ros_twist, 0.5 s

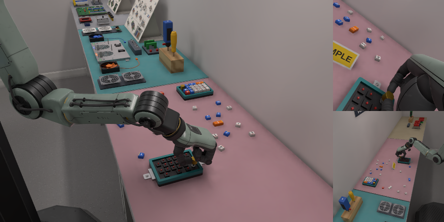R 647 -14 33, 3 2 -100, 91 42 4, 5, tips 22 38 128, 24 71 131, 8 54 76, -13 52 68. Base. Camera 647 -620 603, -12 83 -54, 99 14 0

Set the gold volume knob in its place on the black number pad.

twist: {linear: {x: 0.000, y: -0.001, z: -0.019}, angular: {x: 0.00, y: 0.00, z: 0.00}}
gripper: {position: 0.000}
thumb: {thumb_x: -0.002, thumb_y: -0.001, thumb_z: 0.002}
index: {index_x: 0.000, index_y: 0.000, index_z: 0.000}
middle: {middle_x: 0.000, middle_y: 0.000, middle_z: 0.000}
ring: {ring_x: 0.000, ring_y: 0.000, ring_z: 0.000}
cmd_vel: {linear: {x: 0.000, y: 0.000}, angular: {z: 0.000}}
